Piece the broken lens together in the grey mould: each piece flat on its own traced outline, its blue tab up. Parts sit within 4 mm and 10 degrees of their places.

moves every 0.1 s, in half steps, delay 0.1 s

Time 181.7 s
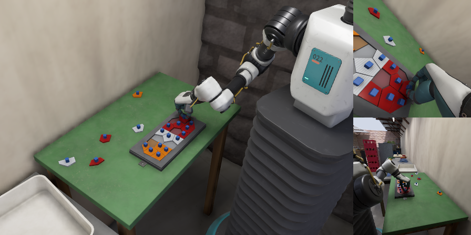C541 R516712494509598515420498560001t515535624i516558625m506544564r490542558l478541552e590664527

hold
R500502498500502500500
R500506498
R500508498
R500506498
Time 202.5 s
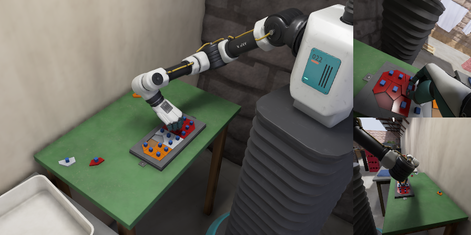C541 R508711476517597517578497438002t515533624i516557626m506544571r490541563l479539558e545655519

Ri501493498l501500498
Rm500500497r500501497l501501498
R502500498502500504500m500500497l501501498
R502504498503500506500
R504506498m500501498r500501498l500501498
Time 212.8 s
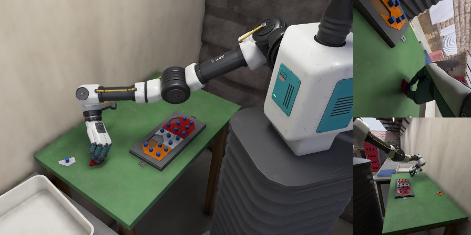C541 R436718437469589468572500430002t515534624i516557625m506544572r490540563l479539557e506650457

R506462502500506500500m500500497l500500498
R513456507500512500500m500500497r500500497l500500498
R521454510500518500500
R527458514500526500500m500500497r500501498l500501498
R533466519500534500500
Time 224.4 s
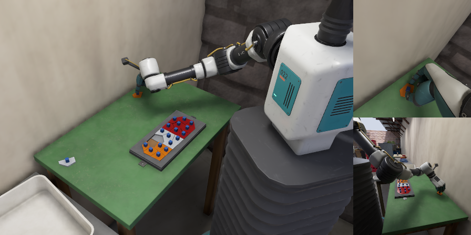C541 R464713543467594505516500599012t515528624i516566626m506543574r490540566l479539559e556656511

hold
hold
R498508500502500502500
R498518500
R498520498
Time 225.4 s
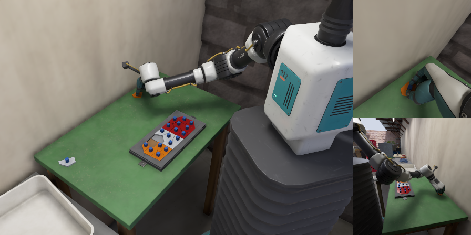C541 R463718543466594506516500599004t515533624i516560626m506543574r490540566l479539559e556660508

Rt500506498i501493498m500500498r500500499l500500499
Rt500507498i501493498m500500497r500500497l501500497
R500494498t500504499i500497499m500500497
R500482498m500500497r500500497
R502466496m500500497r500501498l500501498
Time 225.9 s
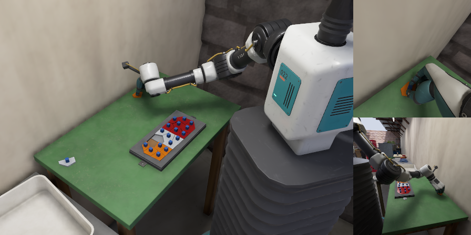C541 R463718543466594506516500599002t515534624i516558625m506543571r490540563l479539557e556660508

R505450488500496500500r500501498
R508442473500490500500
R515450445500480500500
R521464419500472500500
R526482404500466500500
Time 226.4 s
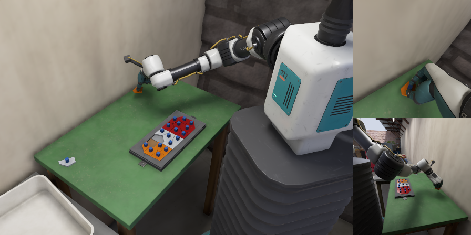C541 R466706535465594503506499600002t515534624i516558625m507544569r490541561l479540555e560649517

R527492398500462498500t501504499i501496499m500500499
R527498398500462498500t501505499i501495499r500501499l500500499
R525500398500462500500t501504499i501496499m500500498
R525498398500462500500t501505499i501495498r500501498
R525498396500462500500t500504499i500496499r500500499
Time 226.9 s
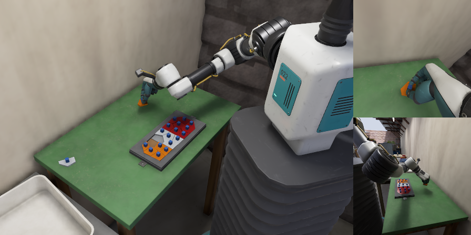C541 R473705508466594492472499596002t515534624i516558625m507544567r490542560l478540554e569648520

R525498398500462500500
R525498398500462500500m500500501r500499501l500500501
R525498396500462502500
R525500398500462502500
R524500402500464500500
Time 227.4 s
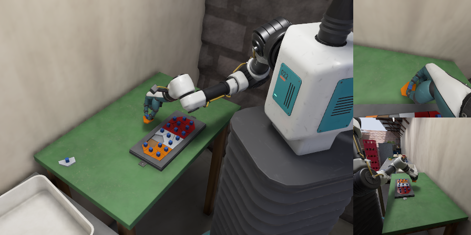C541 R480705481471594481441498581002t515534624i516558626m507544568r490541560l478540555e582666504

R520498409502466500500
R516500423500472500500
R513506441500478500500
R507512462500486500500
R504518478500492500500
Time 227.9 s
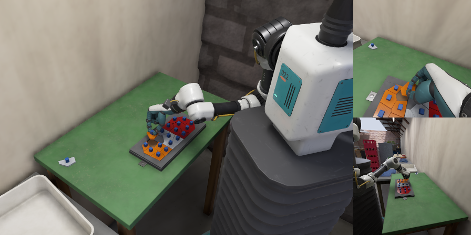C541 R486706462476594475423497564002t515534624i516558626m507544568r490541560l478540555e592679479

R503520488
R500522496500498500500
R498516498
R500512498
hold
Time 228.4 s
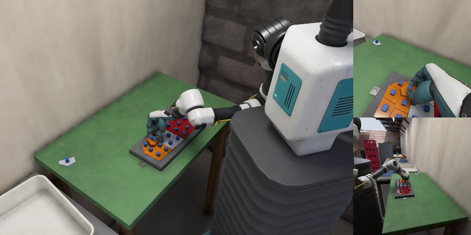C541 R486711460477594474421497561002t515534624i516558626m507544568r490541560l478540555e594679475

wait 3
R498498498
hold
R496500496
hold
hold
R500496498t501504499
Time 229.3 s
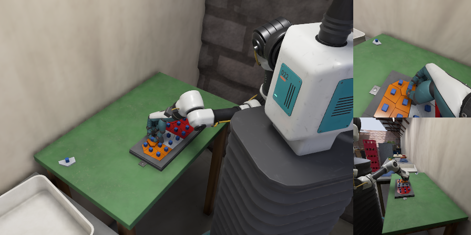C541 R486712460477594474421497562002t515534624i516558626m507544568r490541560l478540555e594680474

hold
R498500500498502498500
R496504500
R496506500
R498506498
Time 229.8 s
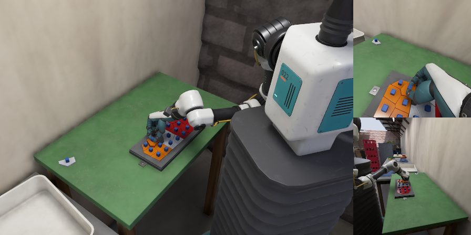C541 R486712460477594474422499562002t516534624i516558626m507544568r490541560l478540555e594680475

R498506496
hold
R498502496
hold
hold
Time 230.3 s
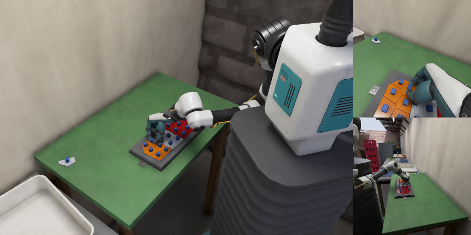C541 R486714460477594474422499562002t516534624i516558626m507544568r490541560l478540555e594680474

hold
Rt500502499i500498499
R498500496t499500500i500499500
Rt500498500i500502500
R500496498500500498500t500497500i499503500
R500486498
R496472498i500503500m500500501r500500501
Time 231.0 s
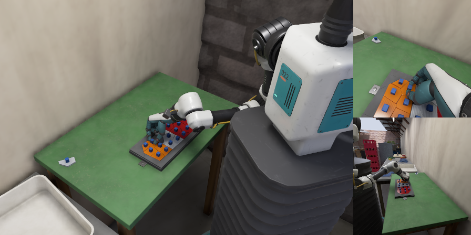C541 R486714460478594474422499562005t515532624i515560626m507544568r490541560l478540555e594680474

R487468493502496498500t500497500i500505500m500500502r500500502l500500502
R471472488504488496500m500499503r500499503l501499503
R444478479508478495500m500499504r500499503
R420484473513470491500r500500502l501499502
R408488468517464491500m500500502r500500502l500500502
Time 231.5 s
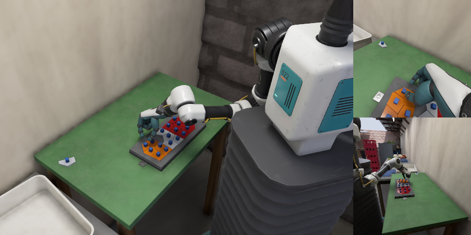C541 R477708457484596476415499553010t515529624i515566626m507543572r490540564l479539558e585682474

R408492468517464491500m499501502r500500502
R410496468517464493500
R412496467516464495500
R414496467516464497500
R414496469516464497500
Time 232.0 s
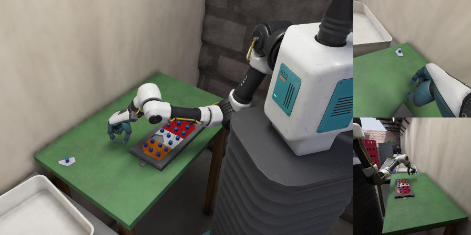C541 R454707449497599487402500522011t515529624i516566626m506544574r490540566l479539559e557683463

R412496469518464499500
R414496469518466499500
R414498467518466501500
R416496467518464503500
R418496467518464503500
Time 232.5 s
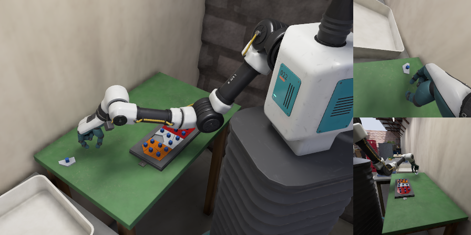C541 R430707442500600503401500489011t515529624i516566626m506544574r490540566l479539559e534676451

R420496471516466505500
R430498474514470505500
R446502479512476505500
R467506485508484505500
R483510493504492504500
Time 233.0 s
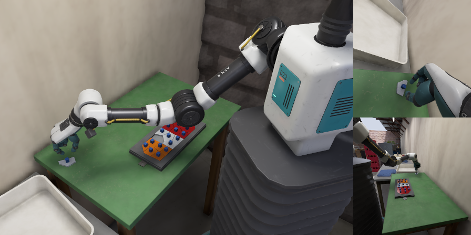C541 R411708435495599515407501463011t515529624i516566626m506544574r490540566l479539559e516662443

R494514498502496502500
R500514498
R502514498
R502510498
hold
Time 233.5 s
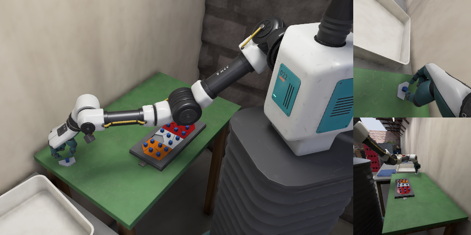C541 R410712435494599516408500460011t515529624i516566626m506544574r490540566l479539559e514659441

R504498500
R504496500
hold
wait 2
R504496498
R506494500
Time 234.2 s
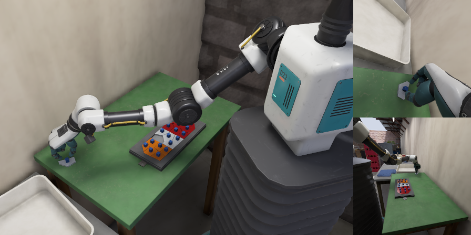C541 R410713435493599516408500460011t515529624i516566626m506544574r490540566l479539559e514659441

hold
hold
hold
R502508498
R502518498
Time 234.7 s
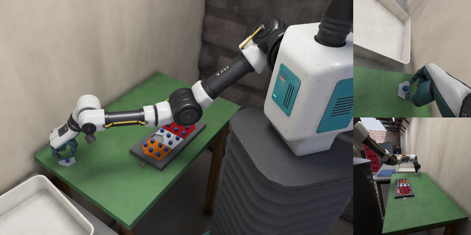C541 R410713435493599516408500460011t515529624i516566626m506544574r490540566l479539559e514660442

R502520498
R502516500t500504501i500494500
R502508500
R502502498t500504500i500494500
Rt500503500
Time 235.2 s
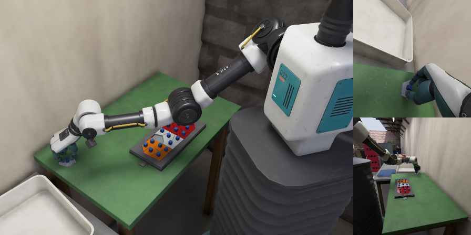C541 R410718435493599516408500460006t515532625i516561626m506544574r490540566l479539559e513659441

Rt500506498i501494498m500500499r500500499l500500499
Rt500508497i501492497m500500497r500500497l501500497
hold
R502494500t501507498m500500497r500500497l501500497
R504482500m500500497r500500497l500500498
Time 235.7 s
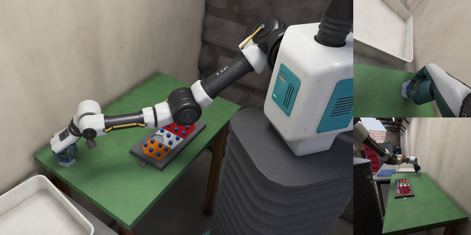C541 R410718435493599516408500460001t515534624i516558625m506544572r490540563l479539557e513659441

R504464500m500500497r500500497l500500498
R516450503500492502500m500500497r500500497l500501498
R529440508500482502500
R543450514500472500500m500500497r500501498l500501498
R551464516500466500500
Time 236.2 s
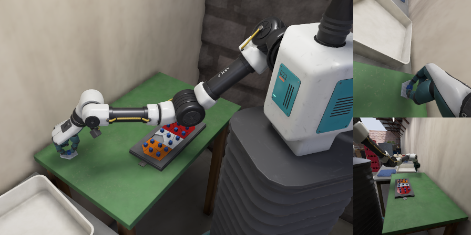C541 R413708436491598515412499453001t515535624i516558625m506544568r491540559l479540554e517663445

R557482519500460500500m500500497l500501499
R557492519500460500500r499501499
R555498519500460498500
R557498519500460498500
R557496519498460500500
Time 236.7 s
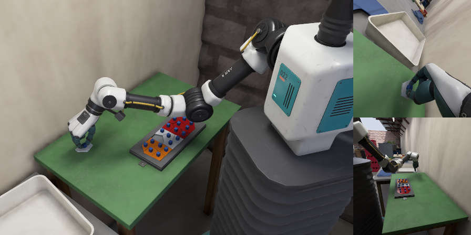C541 R427705442486598512434500425002t515535624i516558625m506544565r490542558l478541552e525670458

R557498519498460500500
R555498519498462500500
R555498519500462498500
R555496519500460498500
R555496519498460500500
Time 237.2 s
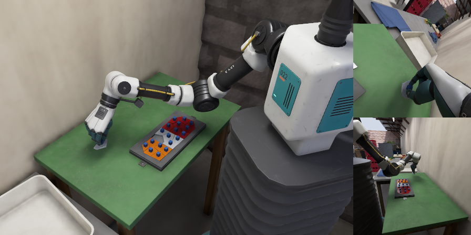C541 R441705447483598506464499407002t515535624i516558625m506544565r490542558l478541552e533671473

R554498521498462500500
R554498521500462498500
R556496521500460498500
R555496519498460500500
R555498519498462500500
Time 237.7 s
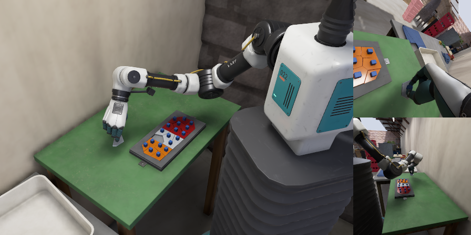C541 R456705452482598499500499400002t515535624i516558625m506544565r490542558l478541552e538668488

R553498518500462498500
R553496518500462498500
R553496518500462498500
R555498519500462500500
R555498519500460500500
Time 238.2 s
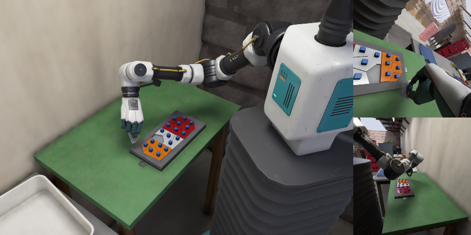C541 R470705457484598492534498406002t515535624i516558625m506544565r490542558l478541552e542663498

R553498518500460498500
R551496518500462498500
R553498518498462498500
R553498518500462500500
R547502516500466498500
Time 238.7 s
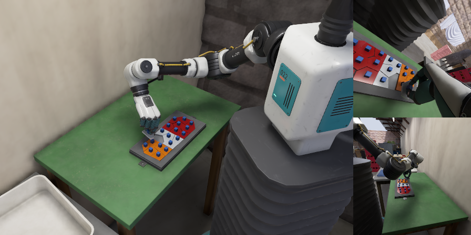C541 R484705463488598487565498424002t515535624i516558625m506544565r490542558l478541552e546658505

R537504513500472498500
R527510508500480498500
R518516503500488500500
R508520501500494500500
R502520498
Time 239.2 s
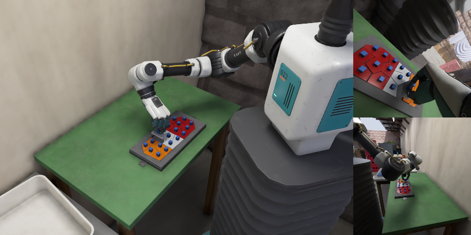C541 R492708466491598484579497438002t515535624i516558625m506544565r490542558l478541552e549658507

R500516498
R500510498
R500504498
hold
hold
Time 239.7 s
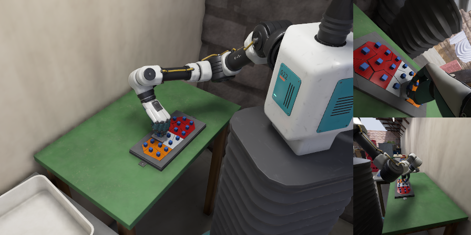C541 R491712465491598484579497439002t515535624i516558625m506544565r490542558l478541552e550661505

hold
hold
hold
R500498498
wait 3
R498500496508500497500
R494504496517500493500
R494506496
R498506496
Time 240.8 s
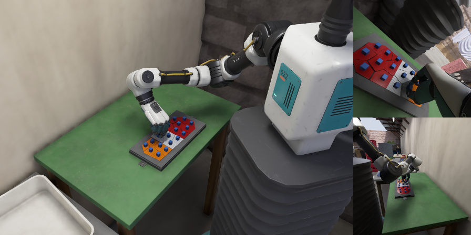C541 R491713465494599491579499439002t515535624i516558625m506544565r490542558l478541552e548664500

R502506498502500500500
R502506500
hold
hold
hold
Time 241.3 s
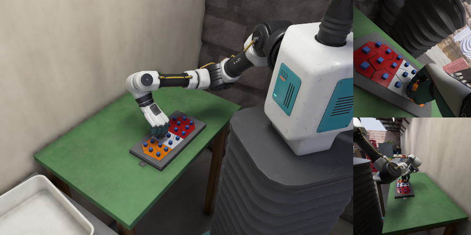C541 R491714466494600492579500439002t515535624i516558625m506544565r490542558l478541552e548666498

R500500498t501503499i501497499
Rt500501500i500499500
Rt500498500i500502500
R500496498t500496500i499504500
R500486498t500496500i499505500
R500472498m500500501
R502458502t500498500i500503500m500500502r500498503l500500502
R501448508t500494500i500507500m500497504r501497504l500500503
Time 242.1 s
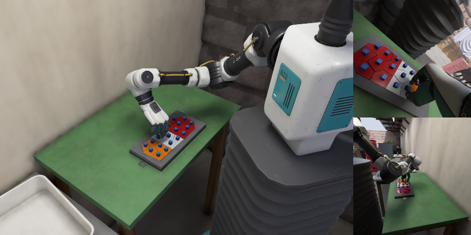C541 R491711466494600492579500439009t515530624i515563625m506544565r490541558l478541552e548665499

R501436518502500498500t500483500i500518500m500499507r500499506l500500503
R500426526504500496500t500476500i500524500r500501504l501498504
R500426528t500481500m500501505r500501503
R498432528502500498500r500500502l500499503
R498442524502500498500r500500502l500500502
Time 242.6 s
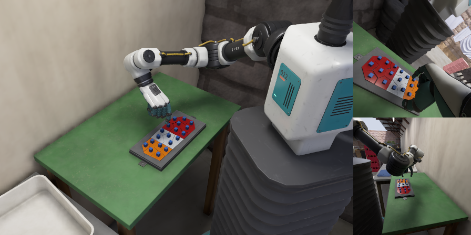C541 R491694472495600495579500439044t515506624i515588625m506543573r490540564l479539558e545651511

R501454518502500498500
R501468512502500498500
R501480506
R500490502
hold
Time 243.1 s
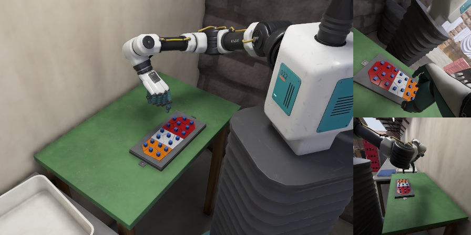C541 R490685476497600496579500439047t515504624i515589625m506543574r490540566l479539559e543640518

hold
hold
hold
hold
hold
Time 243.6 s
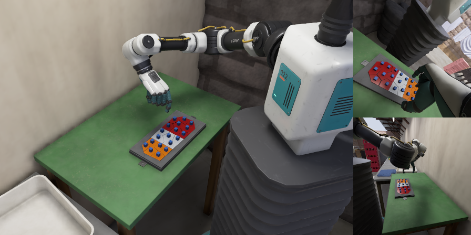C541 R490685476497600496579500439047t515504624i515589625m506543574r490540566l479539559e543640518

hold
hold
hold
hold
hold
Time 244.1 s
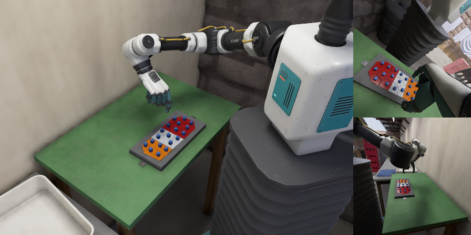C541 R490685476497600496579500439047t515504624i515589625m506543574r490540566l479539559e543640518

done
